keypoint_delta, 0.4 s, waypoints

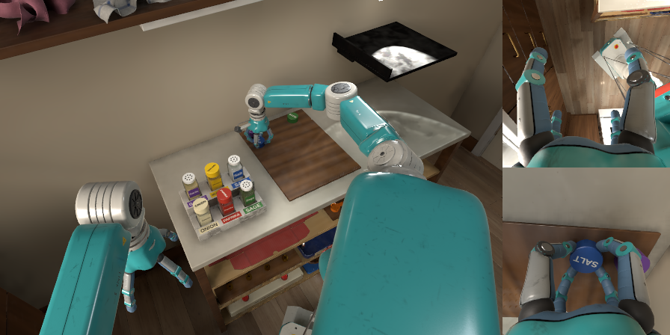R -11 872 913, 1 100 1, 23 -1 97, 40, tips 0 -28 123, 28 0 123, 0 25 122, -25 0 122. L -214 571 255, 0 100 0, 36 0 93, 126, tips 0 73 123, 73 0 123, 0 -73 123, -73 0 123. Base. Camera 1659, -4 75 66, 100 5 0

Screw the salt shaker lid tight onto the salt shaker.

R497472493507500513495501485t500522490i469500483m500471484r528500485 L500500500 B500500500
